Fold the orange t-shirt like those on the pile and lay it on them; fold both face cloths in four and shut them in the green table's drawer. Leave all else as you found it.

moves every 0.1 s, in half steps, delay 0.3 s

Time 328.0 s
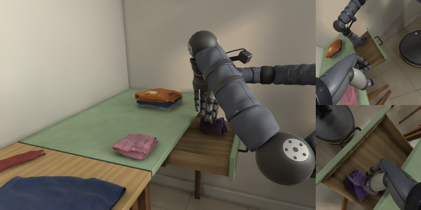C518 R565601502518580557475559424003t517535625i521553626m509553627r487547622l473549609e631553523 L540559412495599484467483407030t515476625i521431625m504431625r488430621l472429610e558554341

R491524480504502498500
R492524482506502498500
R491524478506502500500
R491524478504502500500
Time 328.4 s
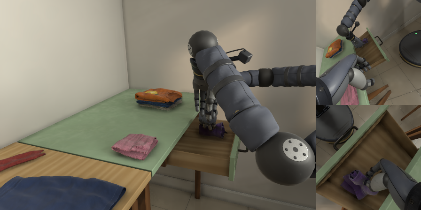C518 R563607497520578559474562426003t517535625i521553626m509553627r487547622l473549609e628556519 L540559412495599484467483407030t515476625i521431625m504431625r488430621l472429610e558554341

R491526480504502498500
R492530482504500498500
R492532482504500498500
R496520491
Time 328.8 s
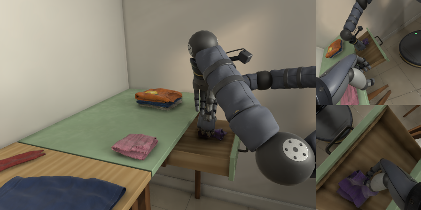C518 R561612493522576561474565429003t517535625i521553626m509553627r487547622l473549609e624558515 L540559412495599484467483407030t515476625i521431625m504431625r488430621l472429610e558554341

R498506496
hold
hold
R500504500
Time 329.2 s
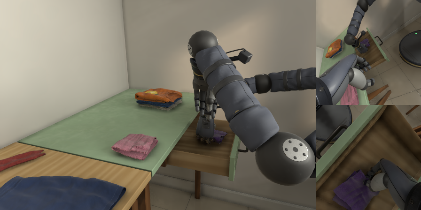C518 R560618489524574563474567430003t517535625i521553626m509553627r487547622l473549609e622561511 L540559412495599484467483407030t515476625i521431625m504431625r488430621l472429610e558554341

R500510500
hold
hold
hold
Rt504541478i498478489m496487492r500501500l499501501
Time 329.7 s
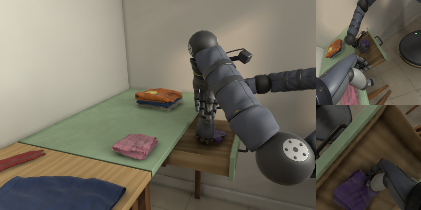C518 R559619489523574563474567430003t517535625i521552626m509553627r487547622l473549609e622561511 L540559412495599484467483407030t515476625i521431625m504431625r488430621l472429610e558554341

Rt501523490i499492495m496496496r499509501l499507501
Rt499501498i500508499m498509499r500514501l499514501
Rt499492500i500513499m502513500r500516500l500517500
Rt499490500i500512499m501513499l500511499
Rt499490500i500509499r500507499l501506499
